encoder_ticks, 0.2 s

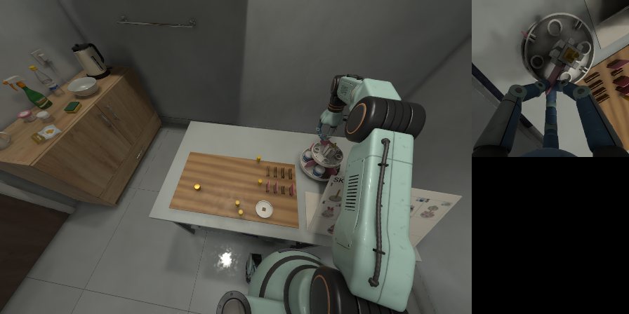R joints 10 57 52 -9 77 -124, 612 -146 965, -20 -13 -97, -46 89 -2, 1, tips 0 -9 147, 7 5 147, -6 5 146. Torso joints 319. Base. Camera 39 220 1559, 55 8 -83, 14 -99 0
2158,2699,2644,1948,2920,632,1,0,-9,147,7,5,147,-6,5,146,319,0,0,2048

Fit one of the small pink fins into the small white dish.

2158,2710,2655,1947,2897,636,0,0,-1,143,-1,-1,142,1,-1,142,319,0,0,2048
